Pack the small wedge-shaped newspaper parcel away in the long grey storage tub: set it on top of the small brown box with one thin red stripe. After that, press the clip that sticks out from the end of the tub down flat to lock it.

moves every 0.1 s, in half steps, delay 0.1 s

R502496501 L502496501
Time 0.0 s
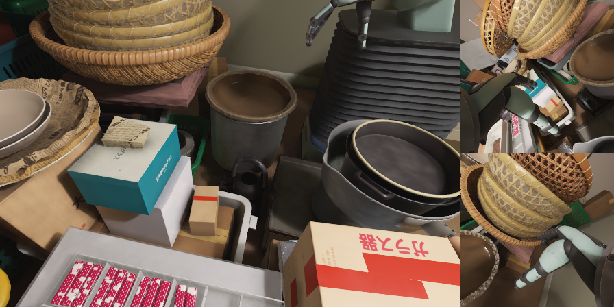C546 R528515483500600500402500519081t513490603i518589604m503590605e567460551 L554541372500600500598500481081t513510603i518411604m503411605e647498344

L491504500
L476516498500498500500
L456528492503490502500
L441538490507482504500
R503498502 L435542489506474506500
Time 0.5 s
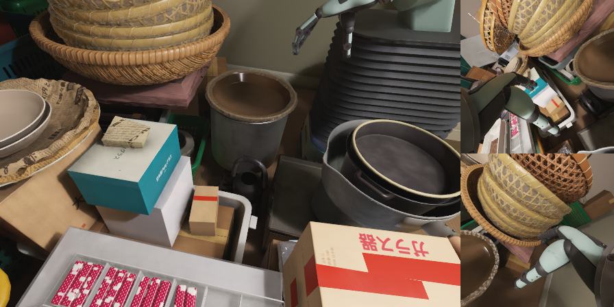C546 R528515483500600500402500519081t513490603i518589604m503590605e567460551 L548545371500600501599500484081t513510603i518411604m503411605e641499341

L437538490508470507500
L439534491510468508500
L437532490510466508500
L437530490512464507500
L435528489512464507500
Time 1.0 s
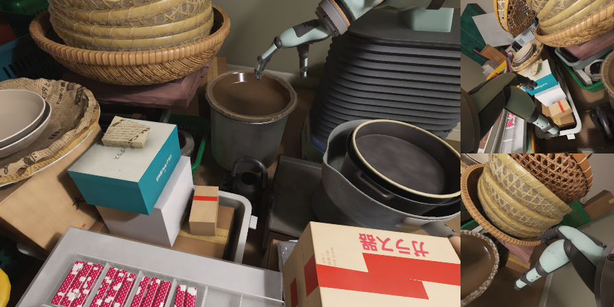C546 R528515483500600500402500519081t513490603i518589604m503590605e567460551 L528558368493599510599505516081t513510603i518411604m503411605e624504337

L435526489510466508500
L435526489510466508500
L432524490510466506500
L432520490510466506500
L432516490510466508500e430526514
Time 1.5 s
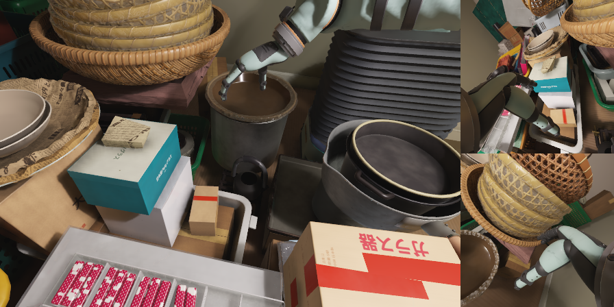C546 R528515483500600500402500519081t513490603i518589604m503590605e567460551 L509567366484597517588506547081t513510603i518411604m503410605e605509338

L431514489511464509500e435540519
L431512489511464509500
L431510489510466506500
L430508491510466506500
L430506491510466508500
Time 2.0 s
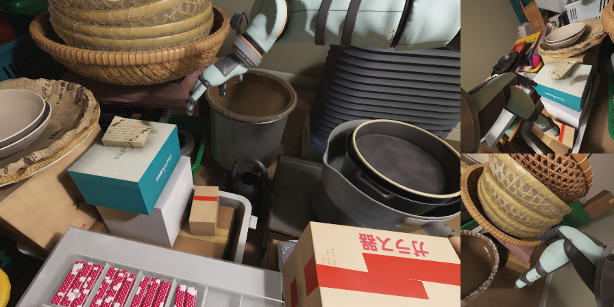C546 R528515483500600500402500519081t513490603i518589604m503590605e567460551 L489571362472594520567504574081t513510603i518411604m503410605e588519343

L430508491510466508500
L429510492512466507500
L426510493512466507500
L424512492510466508500
L424516492508472507500
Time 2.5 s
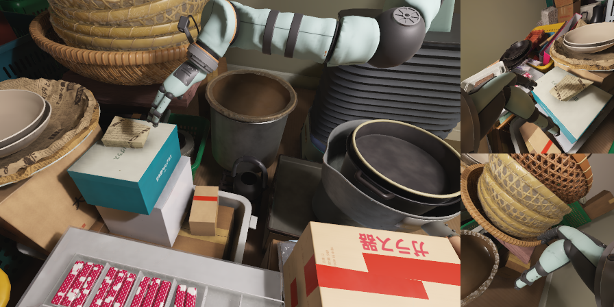C546 R528515483500600500402500519081t513490603i518589604m503590605e567460551 L470575359462590519543499590081t513510603i518411604m503410605e571532356

L426518493505482503500
L437516495503490504500
L452512496501496503500
L473506499
R502496501 L492500502
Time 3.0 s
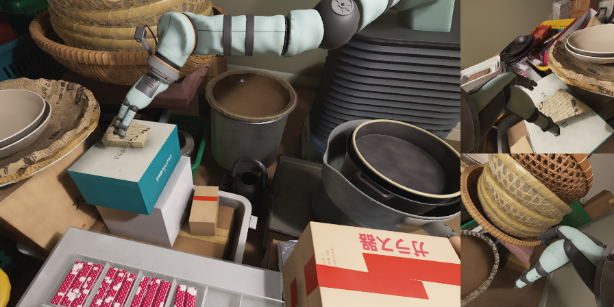C546 R528515483500600500402500519081t513490603i518589604m503590605e567460551 L450580356457589517528495596081t513510603i518411604m503410605e552533375

hold
hold
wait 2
L505492503
L509490505
hold
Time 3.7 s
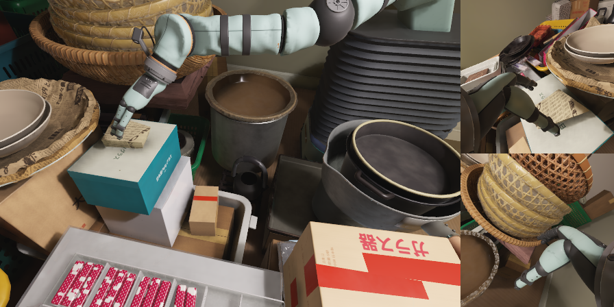C546 R528515483500600500402500519081t513490603i518589604m503590605e567460551 L449581356456588517528496596081t513510603i518411604m503410605e550532377

hold
L503494502
hold
R503496502 L503492502
R503494502e497508501 L503490502e497504498
Re495514502 Le498516487
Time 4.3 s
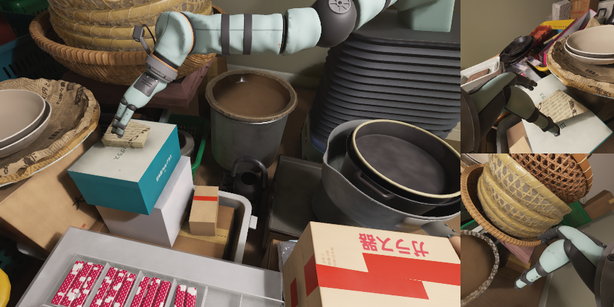C546 R528515483500600500402500519081t513490603i518589604m503590605e567460551 L449580357456588517528496596081t513510603i518411604m503410605e551532376

Re494520503 Le498530483
Re494522503 L502494501e497532485
R502496501e493522501 L502494501e496528486
Re493518501 L504496500e494520494
L504494500
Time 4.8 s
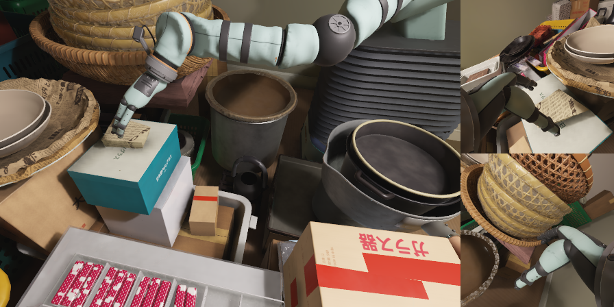C546 R528515483500600500402500519081t513490603i518589604m503590605e566464552 L449580357457589517528496596081t513510603i518411604m503410605e551539371

hold
hold
hold
hold
L495510504499500497500t500497501i500503501m500503500
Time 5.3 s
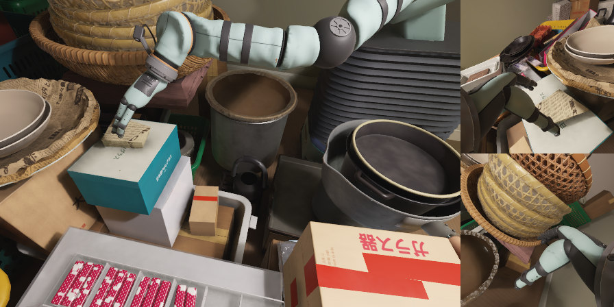C546 R528515483500600500402500519081t513490603i518589604m503590605e566465552 L450580357456588517528496596081t513510603i518411604m503410605e551540370

L487524507498498495500t500496501m500502500
L484532507497498494500t500485504i500509503m500505501
L484534507497500494500t500496501i500503501m500502500
L487532507t500502500i500499500
L493526505i500497499
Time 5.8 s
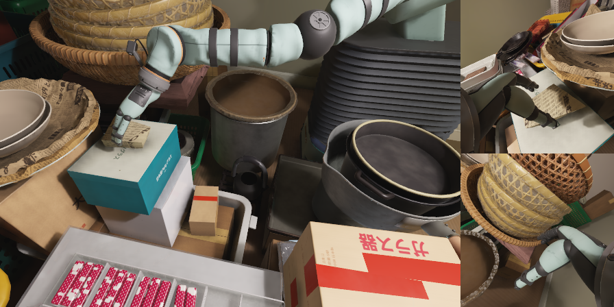C546 R528515483500600500402500519081t513490603i518589604m503590605e566465552 L445589358461591515528496596073t513502606i518417606m504415606e545540378

L495520504
L497512505
L503504504
hold
hold
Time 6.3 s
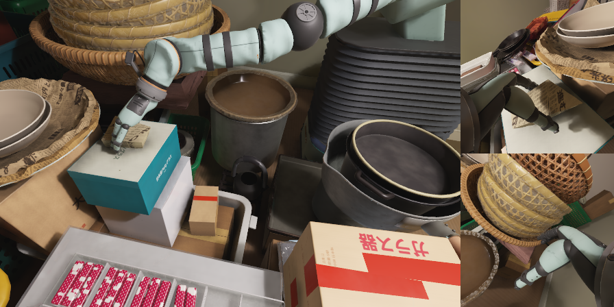C546 R528515483500600500402500519081t513490603i518589604m503590605e566465552 L443594358461591515528496596079t513507604i518417606m504414605e540538386

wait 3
L508494502
hold
L508494502
hold
hold
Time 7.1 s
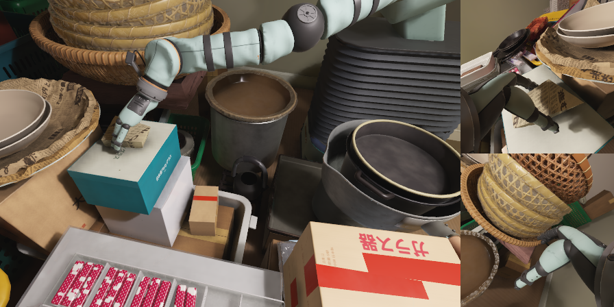C546 R528515483500600500402500519081t513490603i518589604m503590605e566465552 L443594358461591515528496596079t513507604i518417606m504414605e541539385

Lm499500500
Lt500497500i500498499m499503500
Lt500494500i500500499m500505500
Li500500499m500505500
Lt500495500i500499499m500505500
Lt500495500m500505500
Lt500495500i500497498m500505500
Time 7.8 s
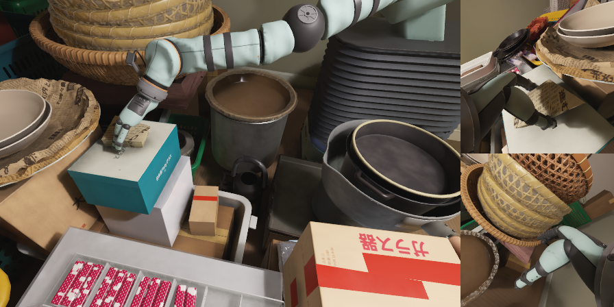C546 R528515483500600500402500519081t513490603i518589604m503590605e566465552 L443594358461591515528496596067t513500604i518420607m503420605e541539385

Lt500495500i500493498m500505500
Lt499500500m500505500
Lt500501500m500505500
Lm500505500
Lm500505500
Lt500494500i501500500m500501500
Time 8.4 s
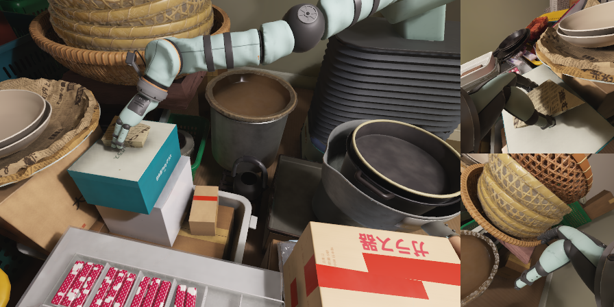C546 R528515483500600500402500519081t513490603i518589604m503590605e566465552 L443594358461591515528496596064t513498604i517416606m503428605e541539385

Lt500488500i500504501m500502500
Lt500484500i500507502m500503500
Lm500505499
Lt501487500i500504501m500508499
hold
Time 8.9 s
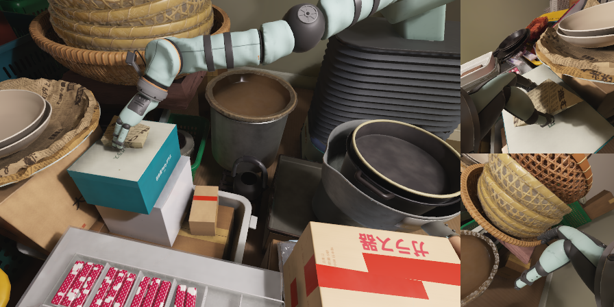C546 R528515483500600500402500519081t513490603i518589604m503590605e566465552 L443594358461591515528496596057t513493605i518421607m503426606e541539385

hold
L516474500t500488499
L531456497t499488499
L558454491500502500500
L584458485500506500500e580514409
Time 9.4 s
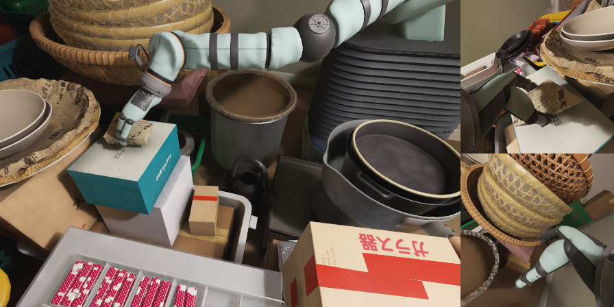C546 R528515483500600500402500519081t513490603i518589604m503590605e566465552 L448589358461591515528496596057t513493605i518421607m503427606e545541379

L598472481500518500500e593500403
L605486480501528498500e599484409
R502498501 L605494480502534497500e600470418
L604498482500536496500e593458431
L598518484500536496500
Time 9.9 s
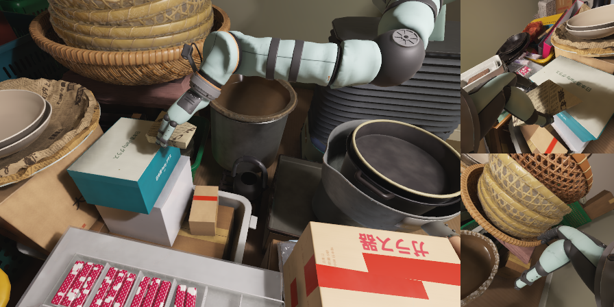C546 R528515483500600500402500519081t513490603i518589604m503590605e566465552 L475586352466591523548496587057t512493604i518421607m503427606e573539352

L587538484502534497500
L565564486502534497500
L539584492502534497500
L516594495501530498500
L503598499499522497500
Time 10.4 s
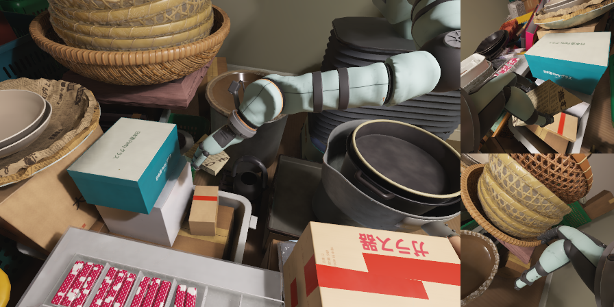C546 R528515483500600500402500519081t513490603i518589604m503590605e566465552 L492604349479592533574493567057t512493604i518421607m503427606e590536344

L497598501498512499500
L496594503
L498586503500500500500
L498574503
L499556502
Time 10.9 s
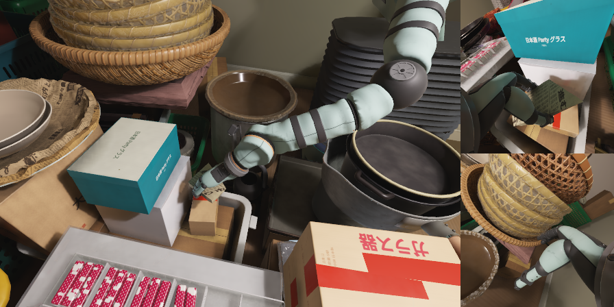C546 R528515483500600500402500519081t513490603i518589604m503590605e566465552 L491632349482592535579492561057t512493604i518421607m503427606e583552354

L499536502
L499516502
Lt502488499i499503500m501509498
hold
hold
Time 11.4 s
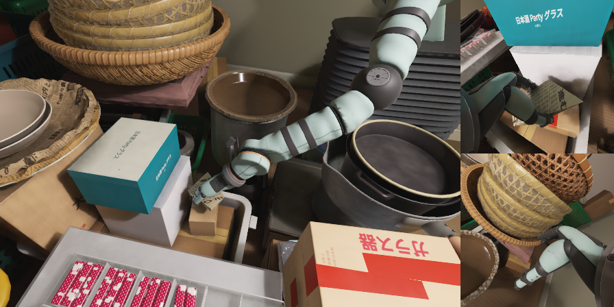C546 R528515483500600500402500519081t513490603i518589604m503590605e566465552 L491640350482592535579492561057t512494604i517421607m503427605e578558361

hold
hold
L500492500
hold
hold
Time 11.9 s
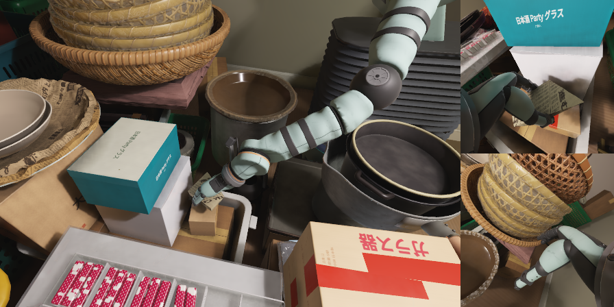C546 R528515483500600500402500519081t513490603i518589604m503590605e566465552 L490640349482592535579492561057t513494604i517422607m503428605e578558361

L499506502501500503500
L496516503502498505500
L496518503501498507500
L497516501501498507500
L499512502
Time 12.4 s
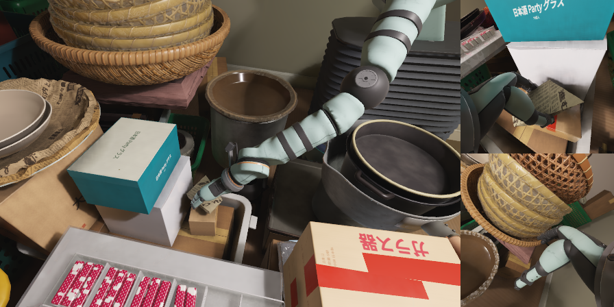C546 R528515483500600500402500519081t513490603i518589604m503590605e566465552 L489644349479591535579494562057t513494604i517422607m503428605e575561365

L499508502501498503500
L502506501t500486500i500501500m501507499
L501502503
hold
hold
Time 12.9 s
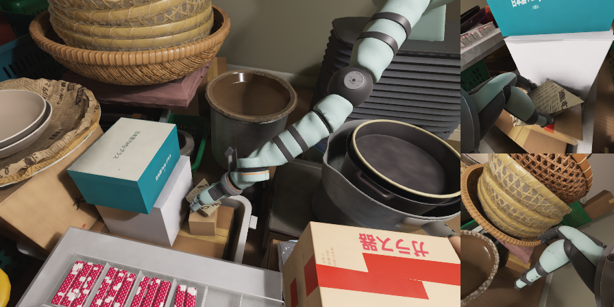C546 R528515483500600500402500519081t513490603i518589604m503590605e566465552 L488648349476590536578495563057t513495604i518422607m503428605e571564371

hold
L503492502
hold
hold
hold
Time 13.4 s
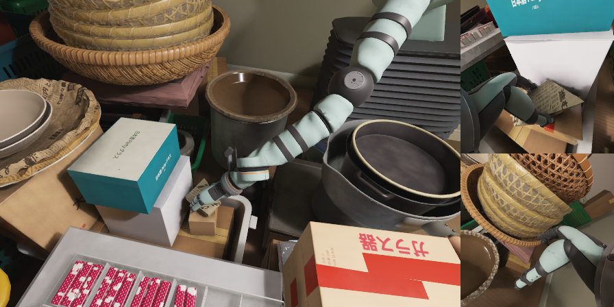C546 R528515483500600500402500519081t513490603i518589604m503590605e566465552 L488648349477590536578495563057t513494605i518422607m503428605e572564371

L503496504t499492500m500504500
Lt500499500i500500501m500501500
Lt500501500i500499500m500499500
L503494502t500502500i500498500m500499500
Lt500502500m500498500
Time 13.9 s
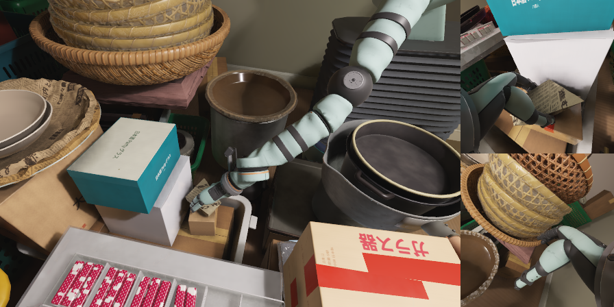C546 R528515483500600500402500519081t513490603i518589604m503590605e566465552 L488648349477590536578495563060t513496605i518421607m503426605e571564372

Lt500503500m500497500
Lt500508500i500497499m500492500
Li500493498m500492500
Li500490497
Li500489497
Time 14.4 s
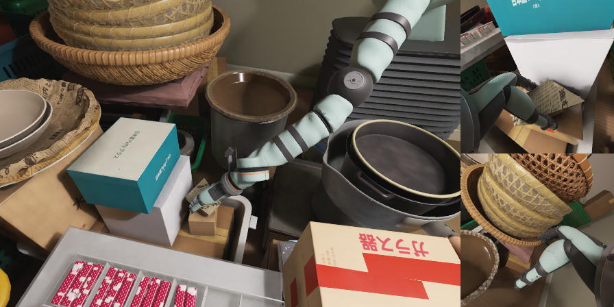C546 R528515483500600500402500519081t513490603i518589604m503590605e566465552 L488648349477590536578495563071t513503605i518419607m503420606e571564371

Li500494498m500498500
Li500499500
L503486499m500498500
L507472495i500502501
L515458494497502501500i500502501
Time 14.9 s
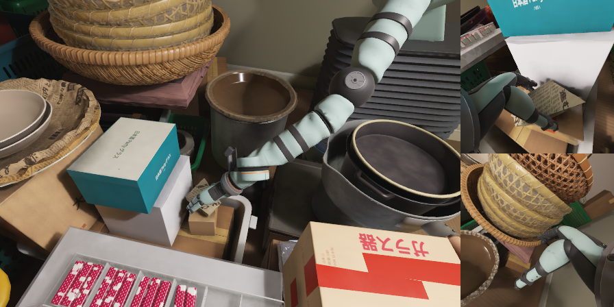C546 R528515483500600500402500519081t513490603i518589604m503590605e566465552 L488647349477590536578495563078t513505605i518412604m503416606e572564371

L520444493492506498500i500502501m500501500
L526440494488512493500i500503501
L533450498483518490500i500504501
L538464501479522488500
L542478503477522487500i500501500
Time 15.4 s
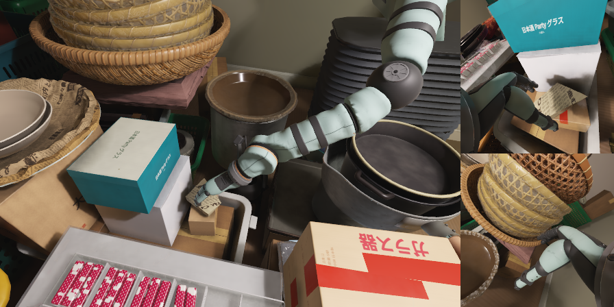C546 R528515483500600500402500519081t513490603i518589604m503590605e566465552 L495635346485595526584498554076t513504605i518416606m503417605e582553355

L546486503476522489500
L548490504478524490500
L547494506479524488500
L549502507477522487500
L547508506477522487500
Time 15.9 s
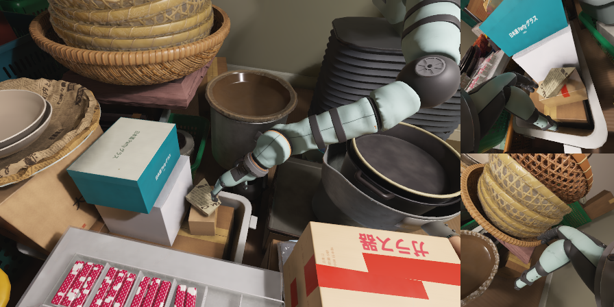C546 R528515483500600500402500519081t513490603i518589604m503590605e566465552 L507633346498600508593499536075t513505605i518416606m503417606e591547349

L543516505477522487500
L537524504476524489500
L532532504476524489500
L528536504481520489500
L521536503486512492500
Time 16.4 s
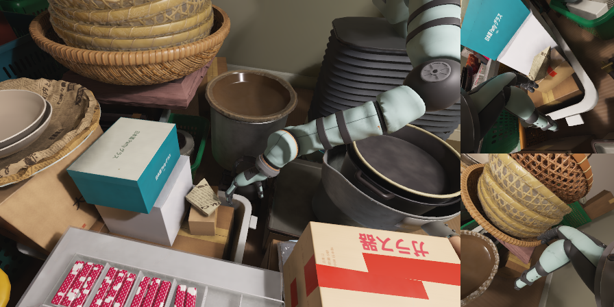C546 R528515483500600500402500519081t513490603i518589604m503590605e566465552 L519641346509598482599493514075t513505605i518416606m503417606e596549349

L515528502493506496500
L508512502
hold
L502496501
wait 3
L500496500
L500498500
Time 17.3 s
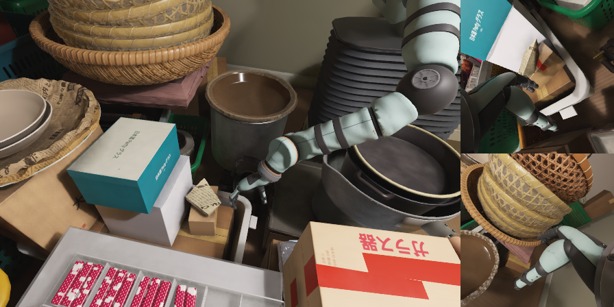C546 R528515483500600500402500519081t513490603i518589604m503590605e566465552 L521646346511597478599491510075t513505605i518416606m503417606e596553351

hold
hold
hold
Le480486496
Le460466489
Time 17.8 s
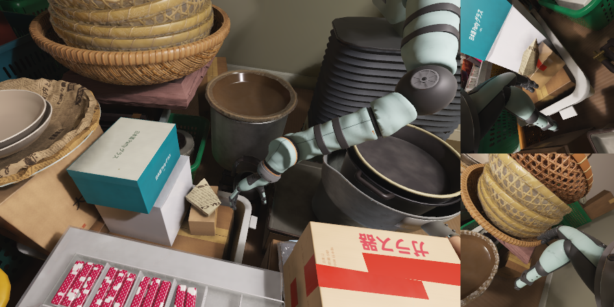C546 R528515483500600500402500519081t513490603i518589604m503590605e566465552 L521646346511597478599491510075t513505605i518416606m503417606e595553351

Le450460491
Le450464495
Le453468499
Le452470503
Le453474506
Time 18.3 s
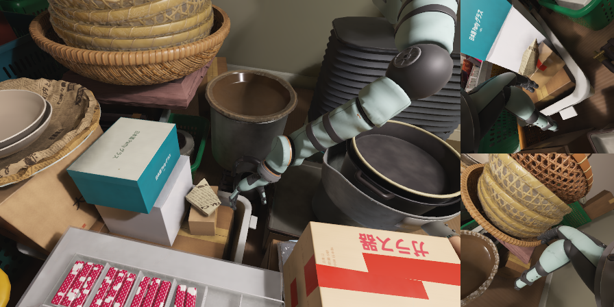C546 R528515483500600500402500519081t513490603i518589604m503590605e566465552 L521647346511597477599491510075t513505605i518416606m503417606e584543349

Le454476509
L502496501500500500500e456480510
Le458482513
hold
hold
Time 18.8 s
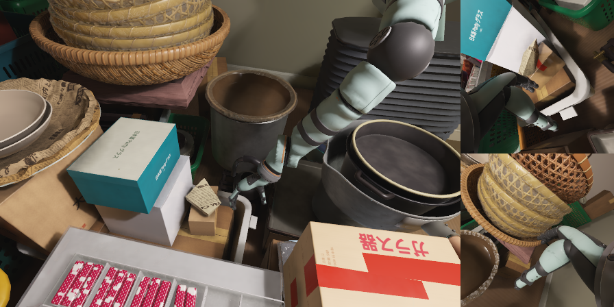C546 R528515483500600500402500519081t513490603i518589604m503590605e566465552 L521647346511597477599491510075t513505605i518416606m503417606e573536351

hold
hold
L502504501497504498500t500499500
L502514501493508496500t500496500i500504500m500504500
L503522499490508497500t500496500
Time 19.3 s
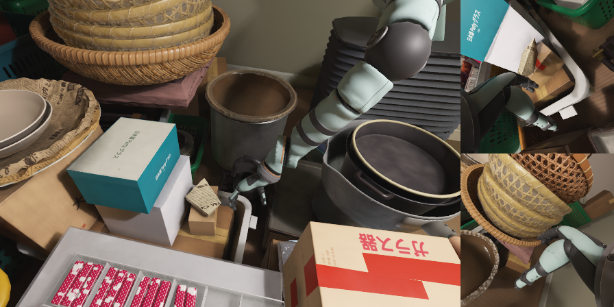C546 R528515483500600500402500519081t513490603i518589604m503590605e566465552 L521648346512596475599490508075t513504605i518417606m503417606e572536351

L504528500489508496500t500496500m500504500
L503532499491508495500t500496500i500503500m500505500
L503534499493506496500t500496500e487538527
L503534499494506499500t500496500i500503500m500505500e489540528
L502534501496504500500t500496500i500503500m500505500e495544529
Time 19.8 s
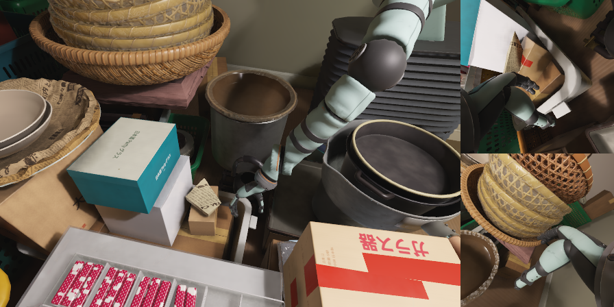C546 R528515483500600500402500519081t513490603i518589604m503590605e566465552 L521657345513593467599487502062t513498605i518422606m503424605e570545356

L499536502t500496500m500505500
L500536500498500499500t500496500i500503500m500505500
L503536499t500496500m500505500
L506534501t500496500i500503500m500505500
L506526501t500496500i500503500m500505500
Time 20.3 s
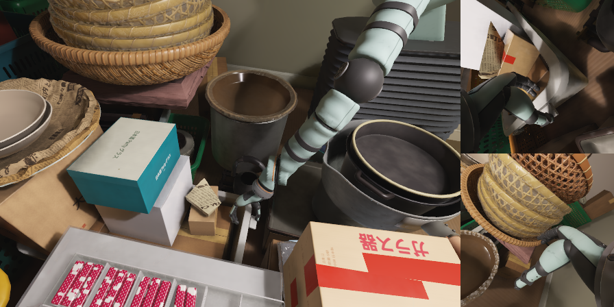C546 R528515483500600500402500519081t513490603i518589604m503590605e566465552 L521669345514593465599486501051t513492605i517426606m503431606e570557365

L503516499t500496500i500503500m500506500
L500506500t500501500i500503500m500506500
L498498503i500503500m500506500
L498496503i500503500m500500499
L499496502i500504500
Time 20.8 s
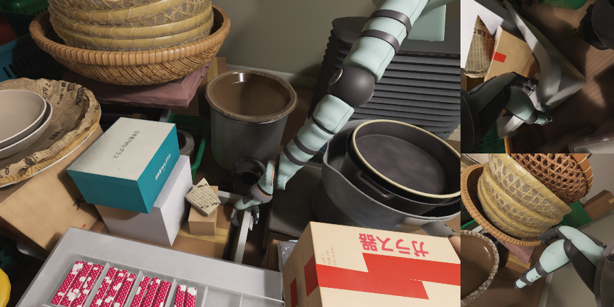C546 R528515483500600500402500519081t513490603i518589604m503590605e566465552 L521673345513593465599486501043t513491605i517431606m503439606e572563370

Li500505500m500498500
L499494502i500505500
Li500506500
Li500507500
Li500507500
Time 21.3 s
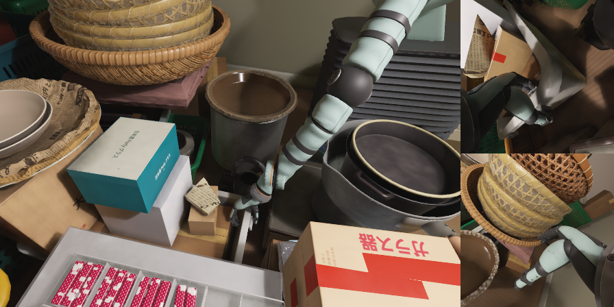C546 R528515483500600500402500519081t513490603i518589604m503590605e566465552 L521673345513593465599486501042t513492605i517438606m503437605e571564371

Li500507500
Li500507500
Li500503500m500501500
Lt501488499i500509497m500504499
Lt502476496i500516494m500508498
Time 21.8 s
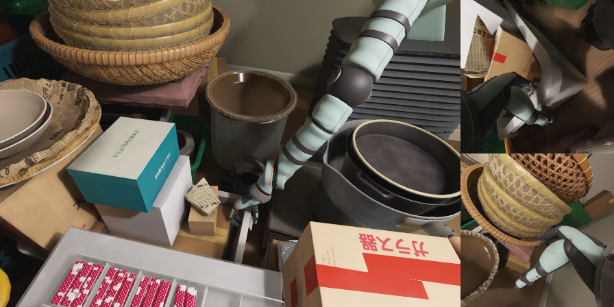C546 R528515483500600500402500519081t513490603i518589604m503590605e566465552 L520673345513593465599486501038t513492605i517444606m503438605e571564371

Lt502468492i499521491m500510497
hold
Lt502470491i499525490m500510497
Li500525490
Lt503471491m501510497
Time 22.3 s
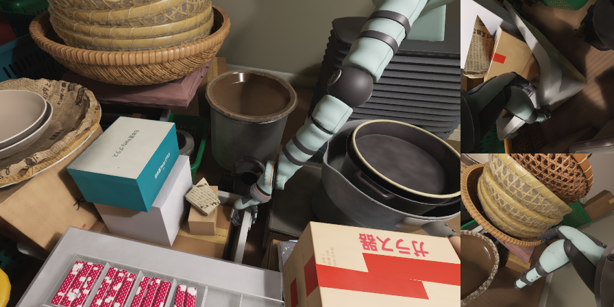C546 R528515483500600500402500519081t513490603i518589604m503590605e566465552 L520673346513593465599486500027t512485604i516446605m503443604e571564371

hold
hold
hold
L506494501
L508494502
hold
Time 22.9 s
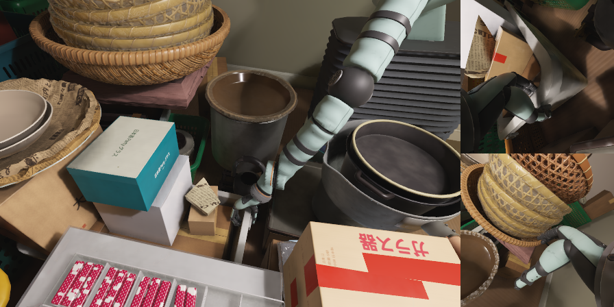C546 R528515483500600500402500519081t513490603i518589604m503590605e566465552 L520673345512593465599487500027t513485605i519447606m504444605e572564371

hold
Lt501478494i498519492m500508497
L509494500t500492499i499507498m500503499
L511492501t500501500i500499500m500499500
L512486500t500502500m500499500
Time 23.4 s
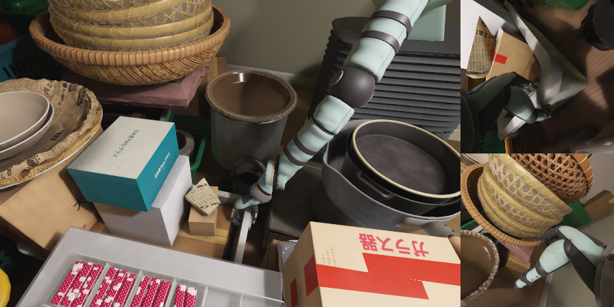C546 R528515483500600500402500519081t513490603i518589604m503590605e566465552 L521673345512593465599487500028t513485604i518445606m504443605e572563370

L509474500t500503500i501500500m500499500
L508458502t500504500i500501499m500500499
L510440503t500505500i500497499m500497499
L510428506t500508500i499487498m500490499
L511424513t500512500i499480498m500484500e488426459
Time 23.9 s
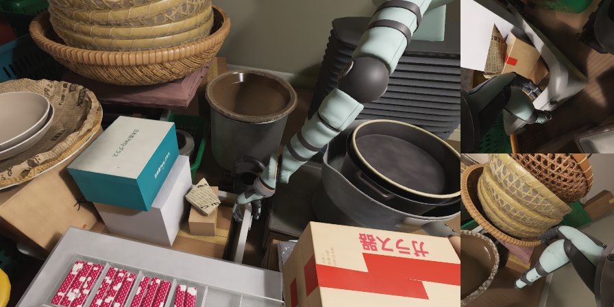C546 R528515483500600500402500519081t513490603i518589604m503590605e566465552 L522664346513593465599486500036t513488604i519440606m504438605e571553361

L511424517t500515500i499480499m500483500e489428466
L511430517t500516499i499483500m500483500e494438474
L510438519t500512498i500488499m500486500
L508450518
L506464515
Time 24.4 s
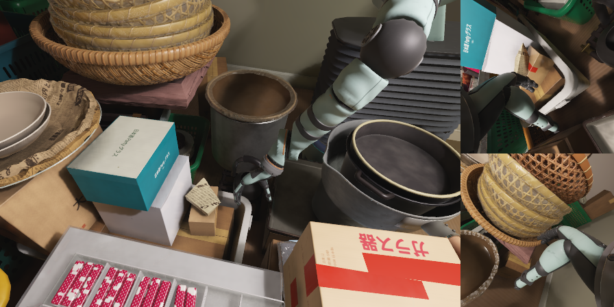C546 R528515483500600500402500519081t513490603i518589604m503590605e566465552 L525646350513593465599486501081t513508604i518413605m504415605e570534351

L505480507t500501500i500499500
hold
L502496501
hold
hold
